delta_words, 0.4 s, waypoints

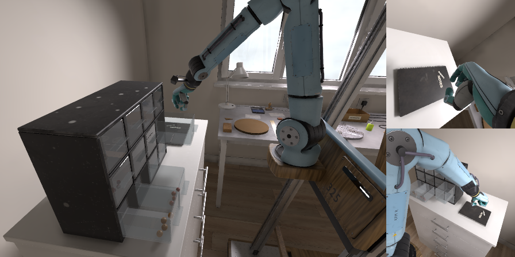R -58 335 863, -1 100 0, -63 -1 78, 8, tips 18 31 106, 18 63 107, 6 43 74, -10 40 66, -22 39 60. Camera 463, 1 45 89, 100 -1 0

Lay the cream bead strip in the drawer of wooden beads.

R left 61 down 86 away 61 tipnear 1 cw 20 open 1t500500500i500500500m500500500l500500500
